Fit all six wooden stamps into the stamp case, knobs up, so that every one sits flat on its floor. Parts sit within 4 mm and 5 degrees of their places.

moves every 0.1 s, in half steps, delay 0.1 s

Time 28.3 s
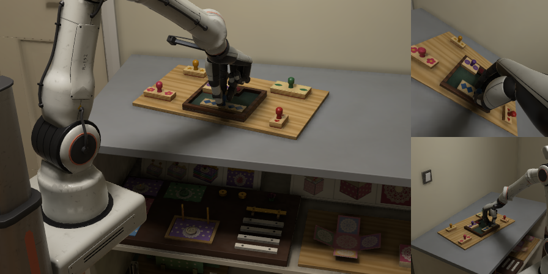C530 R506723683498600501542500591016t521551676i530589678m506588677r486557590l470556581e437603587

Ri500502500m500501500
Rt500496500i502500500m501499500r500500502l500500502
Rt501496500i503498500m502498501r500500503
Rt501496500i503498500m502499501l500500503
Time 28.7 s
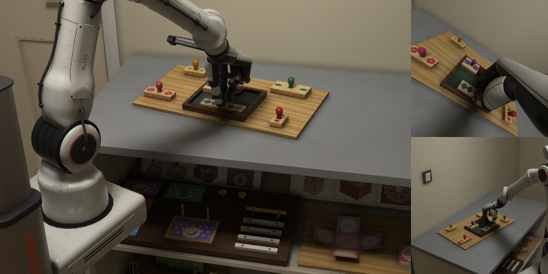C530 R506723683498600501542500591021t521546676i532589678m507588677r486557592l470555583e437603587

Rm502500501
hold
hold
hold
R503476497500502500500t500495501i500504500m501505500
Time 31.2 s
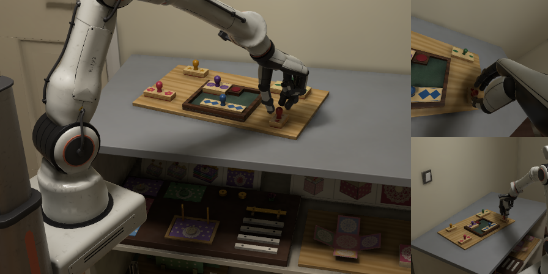C530 R544722665500600500581500559021t521545676i534587678m509587678r486557594l470555584e448607589

R499514497t500503500i500497500m500497500
R499506497t500500499
Rt501507498i499495498m499495498r500501498l500500498
Rt501515495i498491497m499491496r500500496l501500496
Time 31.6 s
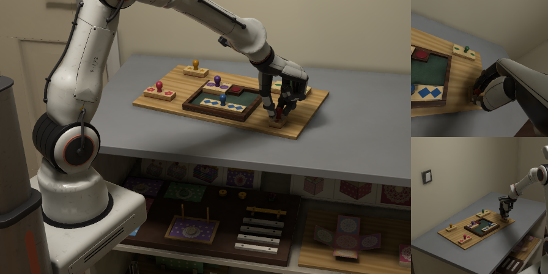C530 R544725665500600500581500559014t522548676i534583678m509584678r486557594l470556584e448607589

Rt502519495i498490497m499490496r500500496
Rt502518494i498490497r500500496l501501496
Rr500500496l501501496
Rt501514495i499491497r500500496
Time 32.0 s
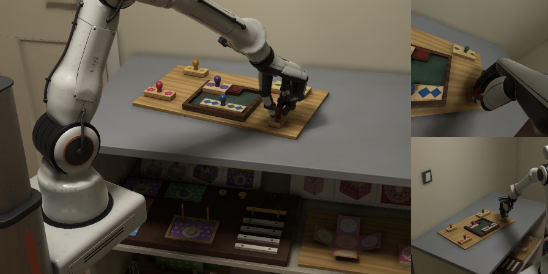C530 R544725665500600500581500559009t522552675i533581677m508582677r487557587l470556578e448607589

Rt501513497i497490496m499490495
hold
hold
Ri498491497m499492496
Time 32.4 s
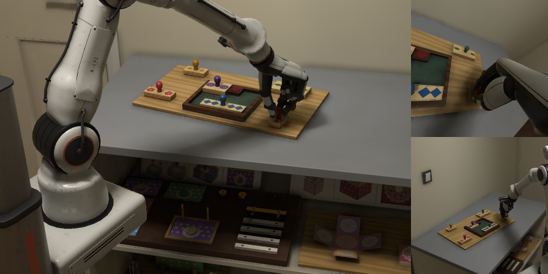C530 R544725665500600500581500559009t522550676i532581677m507580676r487557586l471556577e448607589

Rt501515496
hold
hold
hold
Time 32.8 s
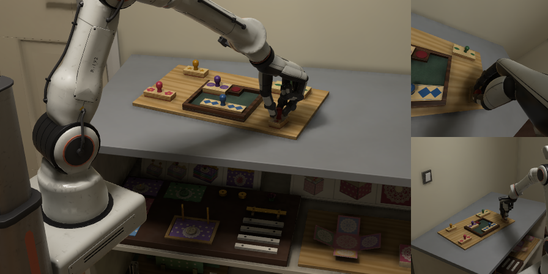C530 R544725665500600500581500559008t521551676i532581677m506580676r487557586l471556577e448607589

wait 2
R495472502
R489446509
R471426522501498498500
R452432534500494500500
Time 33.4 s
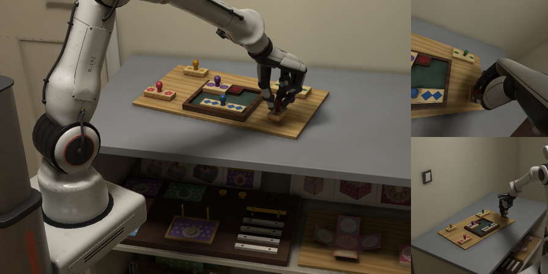C530 R541715667500600500580500559008t521551676i532581677m506580676r487557586l471556577e444605587

R437446548499494502500
R426464555499494502500
R420480561499492502500
R420490561499492502500
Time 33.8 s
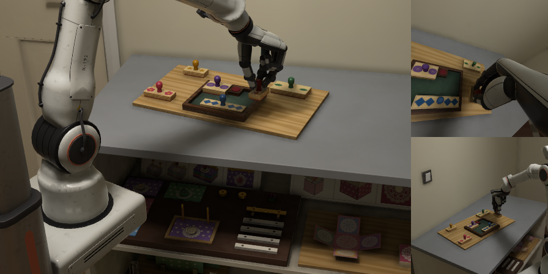C530 R524707681500600499577501564008t521551676i532581677m506580676r487557586l471556577e437603586

R420496561501492503500
R418498561501492503500
R420498561501492503500
R422502560501492503500
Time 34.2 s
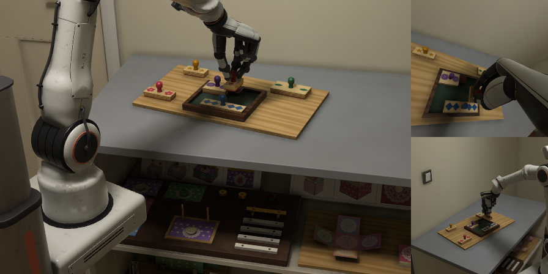C530 R509707693499600499574501568008t521551676i532581677m506580676r487557586l471556577e433603589

R443520542
R466540524501498503500
R487544508
R496534499
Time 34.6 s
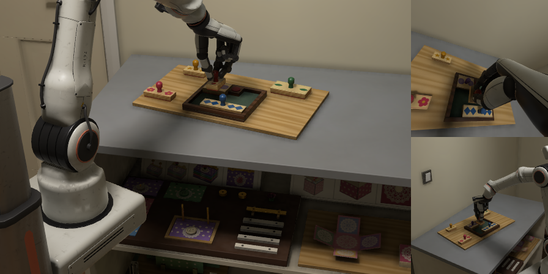C530 R501713700498600499572502569008t521551676i532581677m506580676r487557586l471556577e433604593

R499520496
R501510498
R501502498
hold
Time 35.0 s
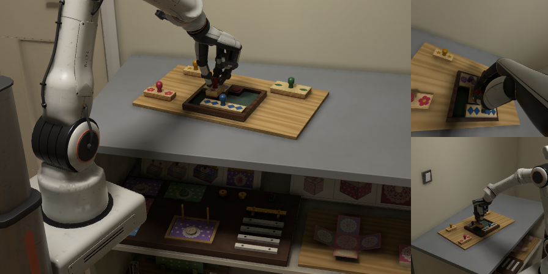C530 R501717700498600500572502569008t521551676i532581677m506580676r487557586l471556577e434605595

hold
hold
hold
R501500498501498503500
R501502496503496510500
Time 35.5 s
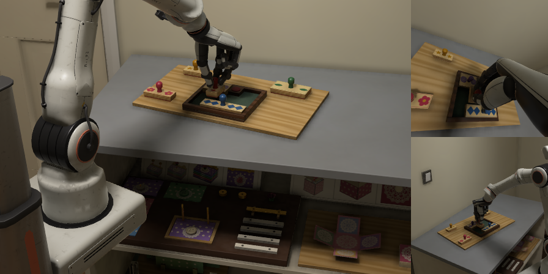C530 R501717700497600500572502570008t521551676i532581677m506580676r487557586l471556577e434605594

R501504496502496511500
R503506497
R501510498
R499510497
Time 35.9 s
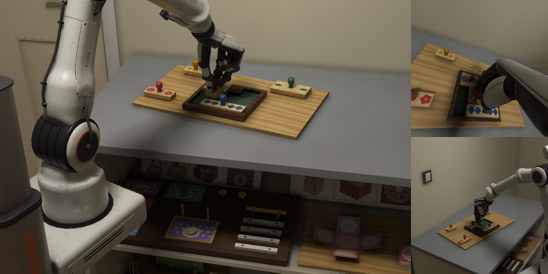C530 R501719700492600501570505571008t521551676i532581677m506580676r487557586l471556577e436605595

R499510497
R499510497
R499510497
R498508499
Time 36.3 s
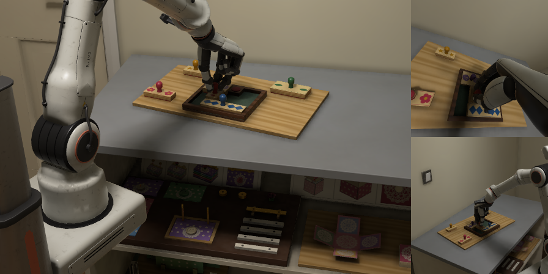C530 R501721700492600501570505571008t521551676i532581677m506580676r487557586l471556577e437606596

R500506500
R501504498
hold
hold
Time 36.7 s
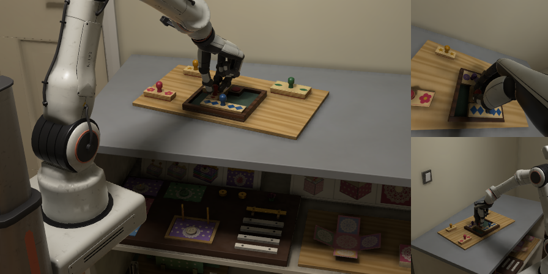C530 R501722700492600501570505571008t521551676i532581677m506580676r487557586l471556577e437606597

Rt501509498i499494498m500495498
Rt500502500i500499500m500499500
Rt500499500i500501500m500501500
Rt500499500i500501500m500502500
Rt500498500i500502500m500502500
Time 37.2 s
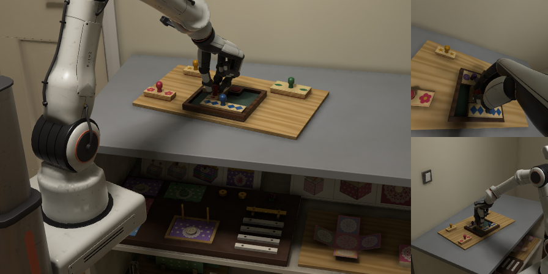C530 R501723700492600501570505571012t522549677i532583678m505582676r487557586l471556577e437606597

Rt500498500i500502500m500503500
Rt500496500i499503500m500504500
Rm500503500
Ri500502500m501500500r500500501
Ri501501500m502501501r500500503l500499502
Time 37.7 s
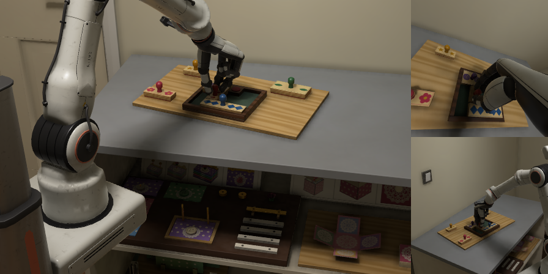C530 R501723700492600501570505571019t521545677i531586678m505586676r487557586l471556577e437606597

Rt500499500i502502500m502502501
Rm502503501r499500503l500499502
Rr499500503l500500502
Rl500500502
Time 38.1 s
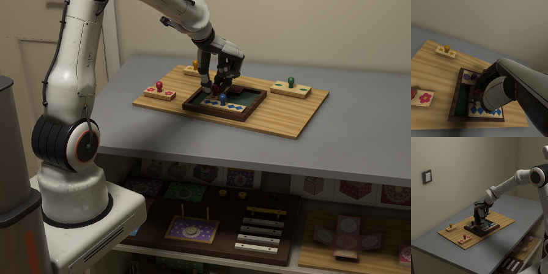C530 R501723700492600501570505571022t521545677i533588678m508587677r486556589l470555579e437606597

Rm501501501r500500503l500500502
R499490497t500496500i501504500m501505501r500500503l500500503
R499466497501502498500t500492500i501508500m500509500
R489448502501504498500r500501502l501500503
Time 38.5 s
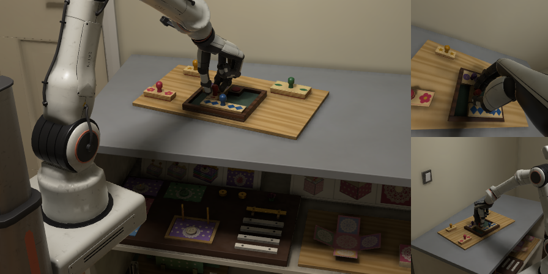C530 R501720700493600501571504571030t521541677i534592678m509592678r486556593l469555583e436605595

R454456510499506497500t500495500
R420480517498508495500
R401492523498510495500
R398496526499510496500
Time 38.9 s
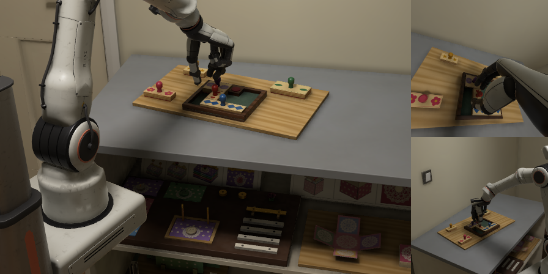C530 R486714704496600501575502566039t521536677i534596678m509597677r486557594l470555585e429603592

R399500524499508496500
R399500524499508497500
R407498523499508497500
R421504519499506497500
